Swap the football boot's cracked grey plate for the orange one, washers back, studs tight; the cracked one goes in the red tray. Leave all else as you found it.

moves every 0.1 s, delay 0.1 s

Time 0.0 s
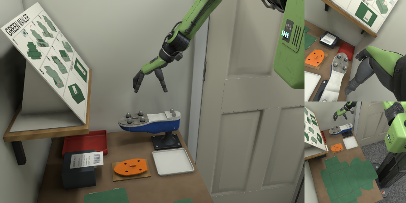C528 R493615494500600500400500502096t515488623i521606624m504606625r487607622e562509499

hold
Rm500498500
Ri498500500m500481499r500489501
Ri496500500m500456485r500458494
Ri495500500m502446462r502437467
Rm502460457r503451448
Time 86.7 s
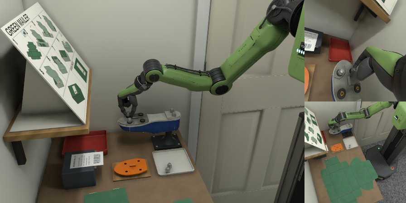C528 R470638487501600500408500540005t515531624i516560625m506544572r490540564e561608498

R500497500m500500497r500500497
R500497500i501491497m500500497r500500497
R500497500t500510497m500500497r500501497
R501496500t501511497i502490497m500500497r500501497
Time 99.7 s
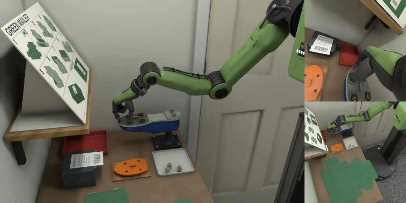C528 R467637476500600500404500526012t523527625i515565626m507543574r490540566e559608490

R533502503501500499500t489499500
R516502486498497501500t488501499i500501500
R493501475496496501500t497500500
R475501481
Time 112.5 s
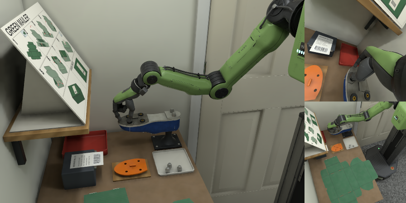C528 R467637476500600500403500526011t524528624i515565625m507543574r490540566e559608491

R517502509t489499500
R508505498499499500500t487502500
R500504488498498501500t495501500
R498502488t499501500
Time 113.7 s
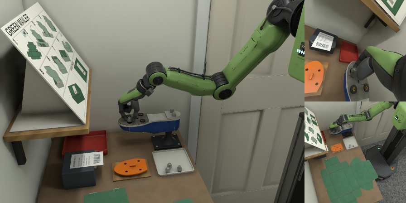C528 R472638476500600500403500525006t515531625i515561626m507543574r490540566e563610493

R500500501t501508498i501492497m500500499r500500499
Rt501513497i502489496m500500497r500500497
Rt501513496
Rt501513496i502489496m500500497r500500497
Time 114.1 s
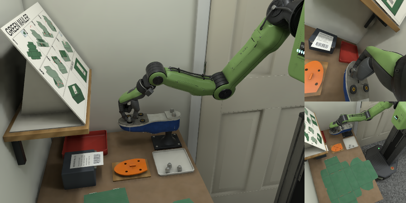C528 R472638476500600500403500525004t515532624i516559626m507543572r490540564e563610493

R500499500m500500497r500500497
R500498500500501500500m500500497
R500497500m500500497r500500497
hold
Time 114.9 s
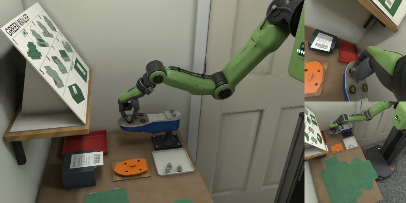C528 R472637476500600500403500526004t515533624i516560625m507544565r490541557e563610493

R501490499500501500500
R503484498m500501499r499501499
R516485489500497500500
R531489479500493500500
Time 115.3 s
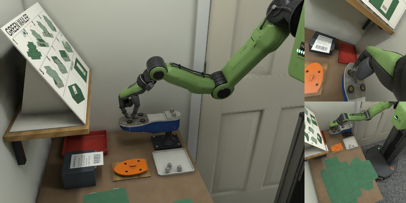C528 R473632475500600500404500526004t515533624i516560625m507544563r490542556e562610493

R541496473500489500500
R543501471500487500500
R544506470500485499500
R543509471500485499500
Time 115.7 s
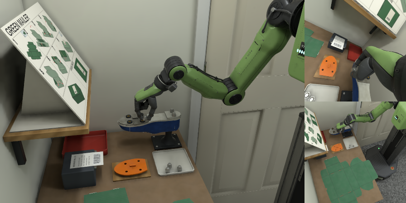C528 R490631464499600500400499510004t515533624i516560625m507545563r489543556e573615490

R542517475500485499500
R540526480500486500500
R538532484500488500500
R536536486500489499500
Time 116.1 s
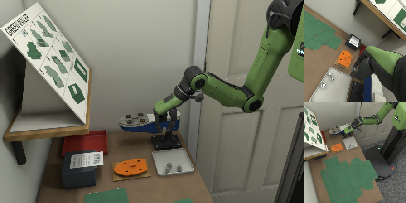C528 R508639455500600501401500488004t515533624i516560625m507545563r489543556e590621486

R533539487500490499500
R529540488500492500500
R520538492499494500500
R511534496
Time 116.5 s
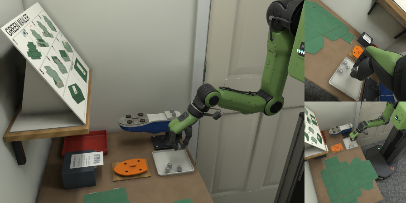C528 R521656451500600501403500475004t515533624i516560625m507545563r489543556e609623484

R504526498500499500500
R501517499
R500508499
R500502500
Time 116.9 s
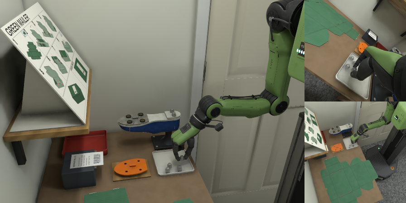C528 R523665450500600500404500473004t515533624i516560625m507545563r489543556e614623483

R500500500500500500500
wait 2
R499506500500500501500
R499511499499500502500
R500513499499500502500
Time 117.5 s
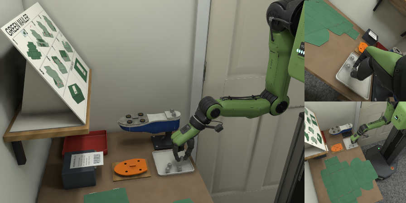C528 R523667450500600500404500473004t515533624i516560625m507545563r489543556e614623483

R501512500
R500509500500499501500
R500506500
hold
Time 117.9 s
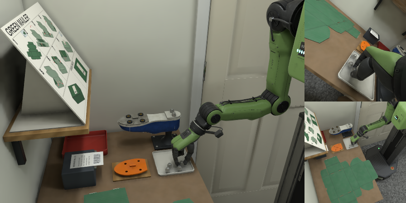C528 R523672450498600500404498472004t515533624i516560625m507545563r489543556e615622483

hold
hold
Rt501506499i501494498
Rt499500500i500499500
Rt500499500i500501500
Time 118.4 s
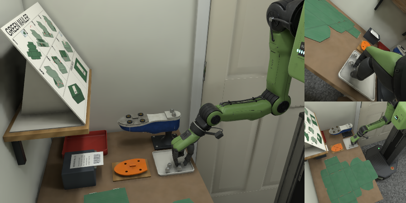C528 R523672450497600500404497472005t515532624i516560626m507545563r489543556e616622483

Rt500498500i500503500
Rt500497500i499504500
hold
Ri499503500m500500502r500499503
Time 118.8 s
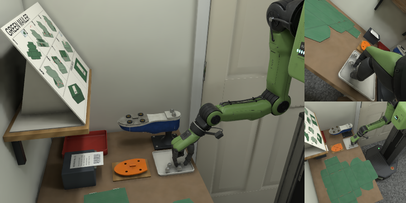C528 R523672450497600500404497472010t515529624i515564626m507545563r489543556e616622483

Rm500500504r501498506
Rm500497506r501498506
Rm499499507r500499506
R500498500m499500504r500500504
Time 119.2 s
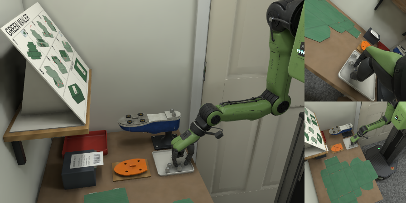C528 R523672450497600500404497472011t515528624i515566626m507542568r490540562e616622483

R500494500m499501504r500500503
R500488500m500500502
R500482500m500500502r500500501
R499481501500501500500m500501502
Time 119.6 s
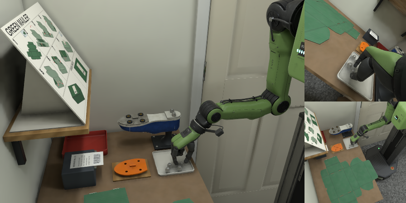C528 R523669450497600500404497472011t515528624i515566626m506543573r490540565e616622483

R498485502
R496485504500502499500
R493480506500504498500
R493478506500504498500
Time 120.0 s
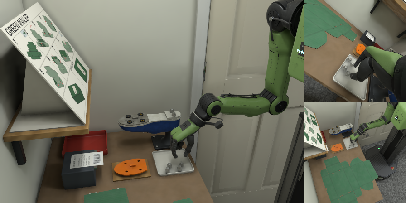C528 R522661451498600500403498475012t515528624i515566626m506544574r490540566e614623484

R494482505500503498500
R497490504500502499500
R499496502
hold
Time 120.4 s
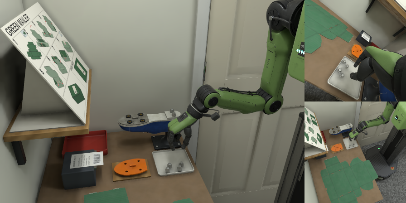C528 R520655453500600500402500479012t515528624i515566626m506544574r490540566e609623486

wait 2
Rt500498500i500501500
Rt499490502i499511502
Rt499476502i499525501
Rt500467499i500533498
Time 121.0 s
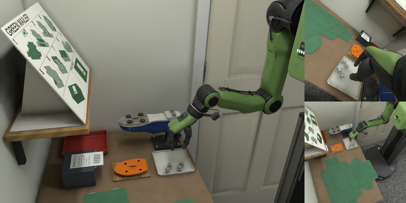C528 R520655453500600500402500479022t514522626i514574627m506544574r490540566e609623486

Rt501471497i501527496
hold
hold
hold
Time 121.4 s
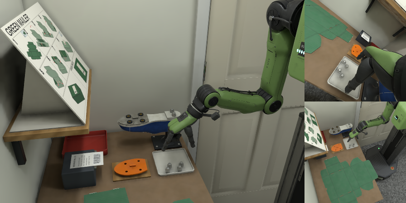C528 R520655453500600500402500479070t515489624i515605624m506544574r490540566e609623486

Rt500499500
R500496500t500512501i500492502
R500489500t500516501i500489502
R496478501500501500500t500513501i500488501
R489468504501503500500i500489494
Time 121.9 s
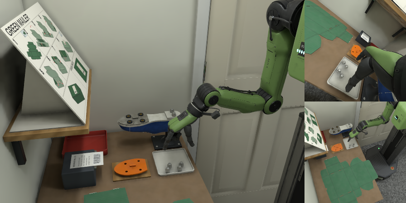C528 R520653453500600500402500479059t515497624i515598626m506544574r490540566e609623486

R478466508501505500500i500490490
R467472512502508500500t500500497i501488483
R460479515502509499500t500505493i501489487
R457482517503509500500t501510486i501490493
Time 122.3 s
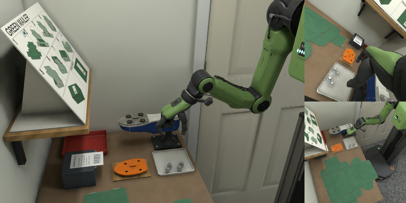C528 R511640456499600501401500487044t515504624i516581615m506544574r490540566e596622487

R457486520503509500500t500510484i500497499
R458490522503510500500t501510488i501496500
R459493524502510500500t501510495
R459495525502509501500t499499501i500496499m500500499
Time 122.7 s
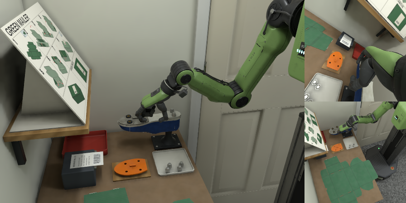C528 R492634464501600505400501501027t516517608i517573608m506544574r490540566e577617489

R462499524502508501500t500500499i500499500m500499500
R467502521501507501500t501502499
R475509516500505501500
R485516510t500500499i500499500
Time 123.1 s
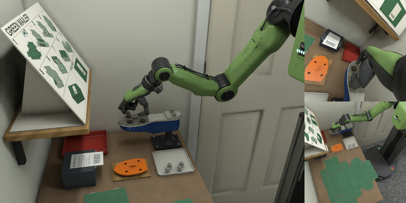C528 R476633473502600507401501513021t516520607i517570608m506543574r490540566e564611491

R493520506t499502499i500497499m500501499r500500499
R498519503501498500500t500501500i500499500m500501500r500500501
R500514501t500504500i500498499m500500499r500500499
R501509499t501501500i500502500m500500501r500500501
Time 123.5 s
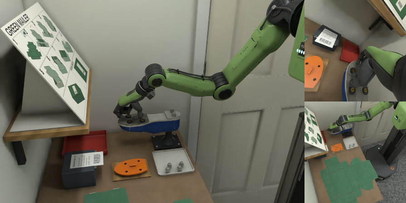C528 R472641476502600507401500514018t516523606i517568607m506544574r490540566e563610492

R501506499
hold
R500500500500500500500
R500500500
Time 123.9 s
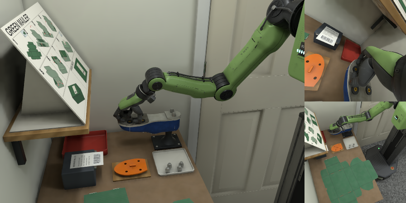C528 R472644476501600507401500513018t517524606i517570607m506544575r490540566e564611492

hold
Rt500504501i500496501
hold
Rt500504500i500495500
Ri501495500
Rt500502500i501495500
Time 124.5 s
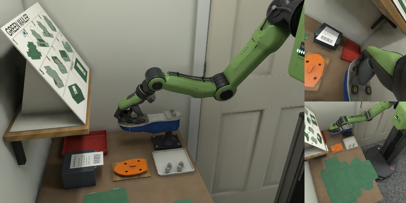C528 R472643476501600507401500513011t517528606i517566608m506544575r490540566e564611492

Rt500502500i500495500
Ri500495500
Rt500498500i501495500
Rt500501499i500499499m500500499r500500499
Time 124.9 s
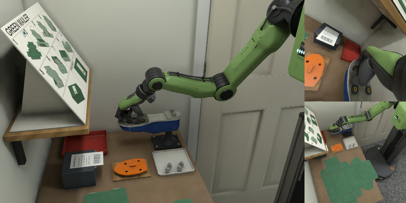C528 R472643476501600507401500513008t517529607i518561608m506544575r490540566e564611492

Rt500504498i500498498m500500497r500500497
R500499500
R500497500t501505498i501495498m500500497r500500497
R500495500i501494498m500500497r500500497
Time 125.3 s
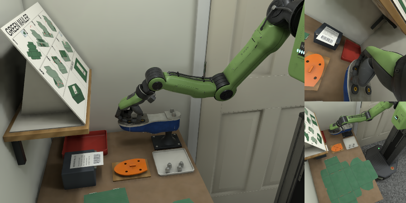C528 R472643476502600507401500513007t517530607i518562608m506544572r490540564e564611492

R500493500t500505497i501493497m500500497r500500497
R500489500500501500500m500500497r500500497
R500485500500502500500
R506481496500500500500m500500497r500501497
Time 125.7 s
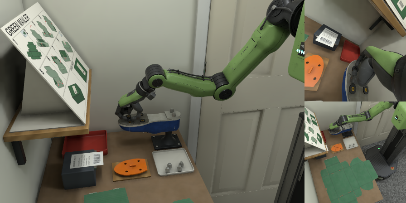C528 R472640476501600507401500515007t518531607i518561608m506544568r490540560e563611492

R518480488500498500500
R531485481499495500500m500500497r500501498
R540494477499493500500
R543504476498491500500m500501498r500501499
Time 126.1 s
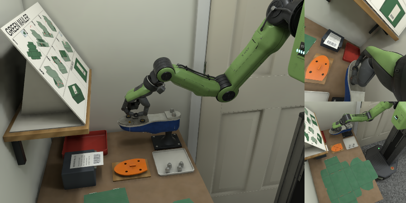C528 R481632471500600507400500510007t518531607i518561608m506544565r490542557e567612492

R543510476498490500500
R540518478497491499500
R536528482497492499500
R533535485497493499500
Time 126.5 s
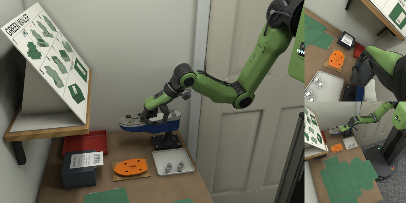C528 R499638462500600504400500497007t518531607i518561608m506545563r490542556e582619490

R531538487497493500500
R529540489498494500500
R526542490498494499500
R520541492499495500500
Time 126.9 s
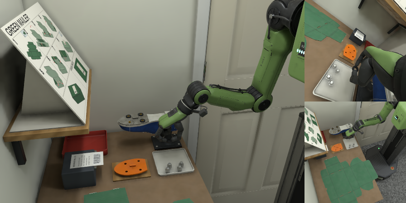C528 R512655457500600500401500487007t518531607i518561608m506545563r490542556e600622489

R511537495499496500500
R504529498
R501520499
R501511500
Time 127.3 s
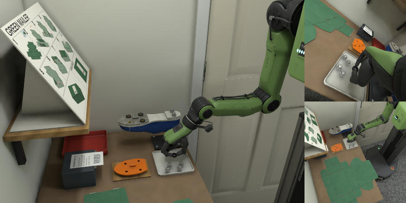C528 R516669455500600499402500482007t518531607i518561608m506545563r490542556e608623487

R501504500
hold
hold
R499505500
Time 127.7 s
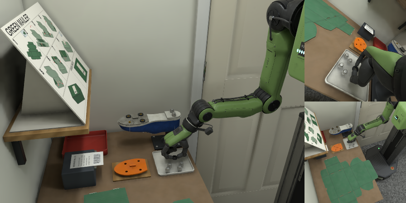C528 R516671455500600499402500482007t518531607i518561608m506545563r490542556e609623487

R499510500
R499512500500499500500
R500511500
R500508500
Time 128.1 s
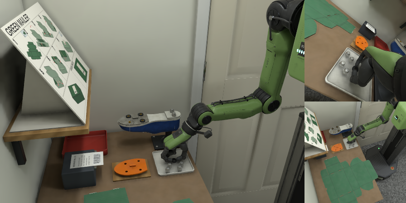C528 R516675455500600499402500481007t518531607i518561608m506545563r490542556e608623487

R500505500
hold
hold
Rt499504498i501494497
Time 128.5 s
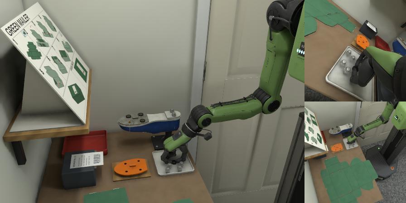C528 R516677455500600499402500481007t518531607i518561608m506545563r490542556e608623487

R500501500t500501499i501498499
Rt500499500i500501500
Rt500497500i500502500
Rt500496501i499504500
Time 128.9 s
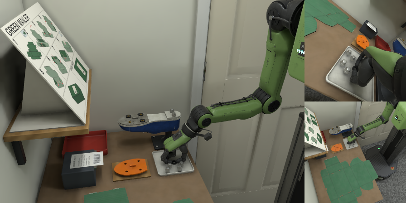C528 R516677455500600499402500481008t518530607i518562608m506545563r490542556e608623487

Rt500493501i499508500m500499503r500499502
Rt499496500m500499506r500499505
Rt499498499m500499507r500499505
Rm500500506r500499506
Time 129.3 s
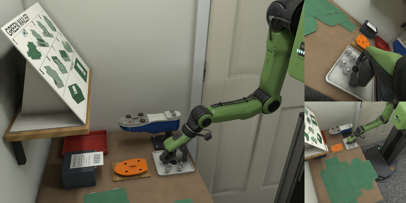C528 R516677455500600499402500481018t517524607i517570608m506544568r490541560e608623487

Rm500500505r500499505
R500499500
R500496500
R500492500
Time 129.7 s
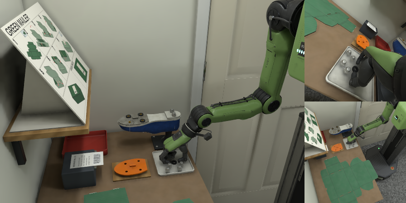C528 R516677455500600499402500481018t517524606i517570608m506543574r490540565e608623487

R500486500
R500481500500501500500
R500480500
R500479500
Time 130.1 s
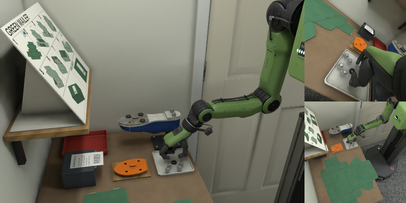C528 R516670455500600499402500482018t517524606i517570608m506543574r490540566e608623487

R497471502500501500500
R493461504501503500500
R486457507501505500500
R481457510502506500500
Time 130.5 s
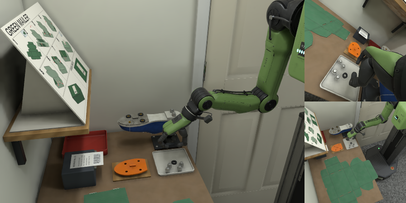C528 R514656456500600500401500485018t517524606i517570608m506543574r490540566e606622488

R478458512502507500500
R476459514502508500500
R474465521502511500500
R473473528502514500500
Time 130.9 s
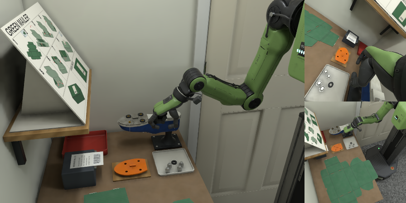C528 R504639462500600503400500497018t517524606i517570608m506543574r490540566e591621491

R473484533502516499500
R473492536502516499500
R474496537502516500500
R475497536501516500500
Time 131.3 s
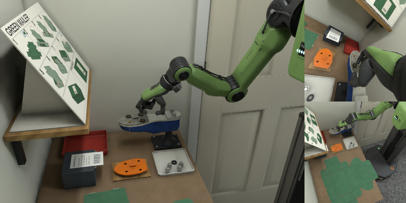C528 R493633476502600505402501520018t517524606i517570608m506543574r490540566e577616498

R478501533501514500500
R481505529501511500500
R487513520501506501500
R492518512500502501500
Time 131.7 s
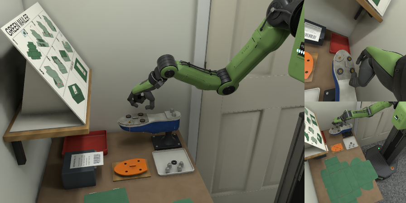C528 R483634489503600506408501538018t517524606i517570608m506543574r490540566e570611504

R498520506500499501500
R500516502500498500500
R500512500500498500500
R500508500
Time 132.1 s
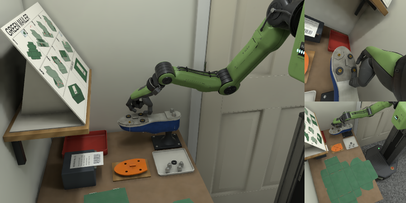C528 R482642491503600506407500538018t517524606i517570608m506543574r490540566e571611505

R500504500500499500500
hold
R500500499
hold
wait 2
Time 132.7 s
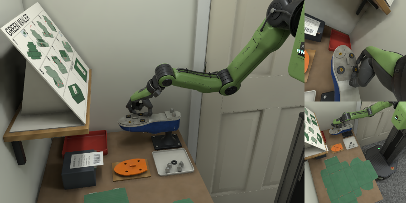C528 R482643491503600506407500536018t517524606i517570608m506543574r490540566e572611504

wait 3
Rt500505500i500495500
hold
Ri500495500
Ri501495500
Ri501495500
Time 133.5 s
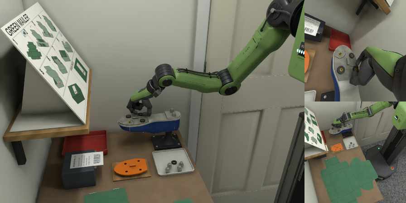C528 R482643491503600506407500536010t517529607i517565608m506543574r490540566e572611504

Rt501502500i501495500
Rt500503500i500495500
Rt500500499i500499499
Rt500502499i500497498m500500499
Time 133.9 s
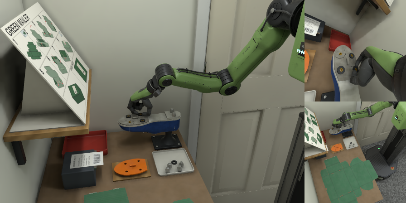C528 R482643491502600506407500536008t517529607i518561609m506543574r490540566e572611504

Rt500503498i501496497m500500497r500500497
R500499500t500505498i501494497
R500498500t500505498i501493497m500500497r500500497
R500495500500501500500m500500497r500500497
